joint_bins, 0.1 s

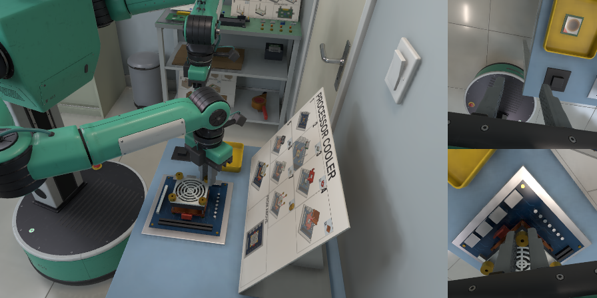R joints 89 30 -87 81 -92 92 161, 678 -155 77, 0 0 -100, 94 -33 0, 16. L joints 103 29 -96 103 101 -87 88, 552 73 139, 0 -1 -100, 25 -97 1, 48. Torso joints 499. Camera 909 -684 675, -26 71 -66, 93 37 4

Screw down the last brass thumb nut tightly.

125 128 127 130 124 125 86 63 125 128 126 129 124 131 129 112 138
